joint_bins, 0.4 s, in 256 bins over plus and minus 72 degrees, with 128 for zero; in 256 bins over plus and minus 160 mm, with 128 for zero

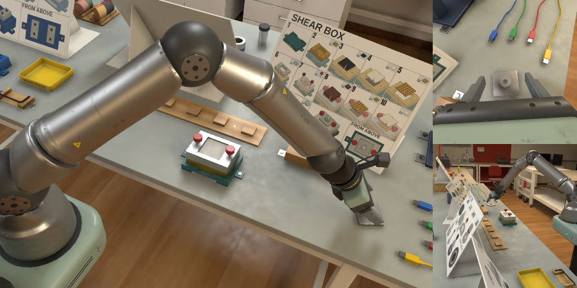R joints 46 51 -11 88 -55 1 -111, 452 -608 50, 29 -61 -74, -90 -43 0, 80. Torso joints 530. Base. Camera -204 -481 802, 63 27 -73, 43 -90 5

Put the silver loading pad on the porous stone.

126 130 125 128 129 125 129 185 128 128 128 128
